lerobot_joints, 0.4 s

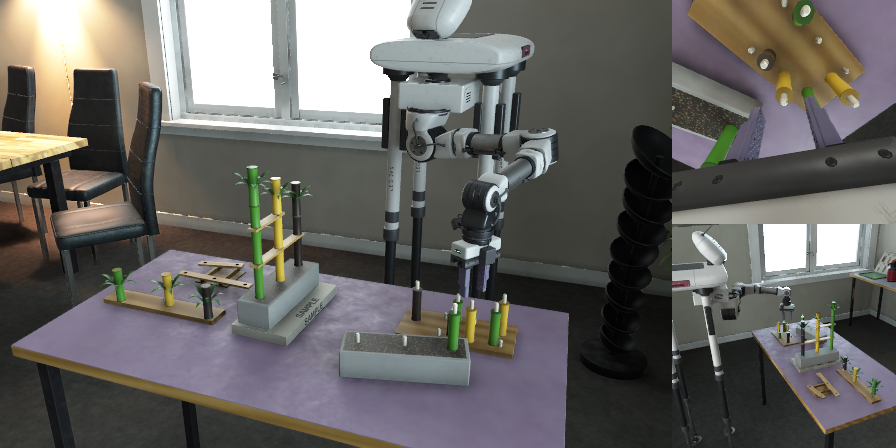R joints -77 97 97 94 83 83 104, 709 276 150, 1 0 -100, -87 50 0, 46. Torso joints 682. Base. Camera 1925 545 761, -83 -43 -35, -45 89 -1
{"j1.pos": -77.1, "j2.pos": 97.3, "j3.pos": 96.7, "j4.pos": 93.9, "j5.pos": 83.2, "j6.pos": 82.6, "j7.pos": 104.1, "grip.pos": 42, "t1.pos": 681.5, "forward.pos": 0.0, "left.pos": 0.0, "turn_left.pos": 0.0}

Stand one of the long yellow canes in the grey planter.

{"j1.pos": -76.6, "j2.pos": 95.6, "j3.pos": 98.4, "j4.pos": 93.3, "j5.pos": 84.9, "j6.pos": 81.0, "j7.pos": 104.2, "grip.pos": 42, "t1.pos": 681.5, "forward.pos": -0.2, "left.pos": 0.2, "turn_left.pos": 0.0}
